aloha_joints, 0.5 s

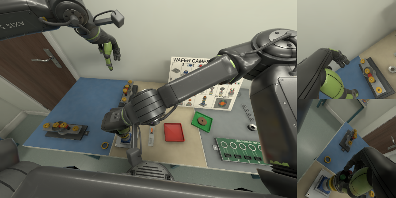R joints 107 7 -98 128 -110 45 -139, 232 137 170, 10 5 -99, -3 100 5, 15, tips 15 24 124, 15 66 125, 6 43 70, -10 41 64, -21 39 59. L joints 132 50 -109 112 -93 74 -119, 482 200 313, 0 0 -100, -100 1 0, 63, tips 15 -7 125, 24 -85 126, 6 -86 126, -10 -41 66, -22 -39 60. Torso joints 431. Base. Head 6 50. Camera 99 10 545, 63 6 -77, 10 -99 0
[2.306, 0.878, -1.907, 1.949, -1.615, 1.300, -2.079, 0.66, 0.015, -0.007, 0.125, 0.024, -0.085, 0.126, 0.006, -0.086, 0.126, -0.010, -0.041, 0.066, -0.022, -0.039, 0.060, 1.872, 0.124, -1.703, 2.227, -1.923, 0.780, -2.432, 0.16, 0.015, 0.024, 0.124, 0.015, 0.066, 0.125, 0.006, 0.043, 0.070, -0.010, 0.041, 0.064, -0.021, 0.039, 0.059, 0.431, 0.000, 0.000, 0.000, 0.101, 0.880]

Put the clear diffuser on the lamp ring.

[2.307, 0.878, -1.907, 1.950, -1.615, 1.300, -2.078, 0.66, 0.015, -0.007, 0.125, 0.024, -0.085, 0.126, 0.006, -0.086, 0.126, -0.010, -0.040, 0.065, -0.022, -0.039, 0.060, 1.987, 0.100, -1.618, 2.356, -2.011, 0.921, -2.280, 0.11, 0.015, 0.028, 0.124, 0.014, 0.065, 0.125, 0.006, 0.043, 0.073, -0.010, 0.040, 0.066, -0.021, 0.039, 0.060, 0.431, 0.000, 0.000, 0.000, 0.100, 0.880]
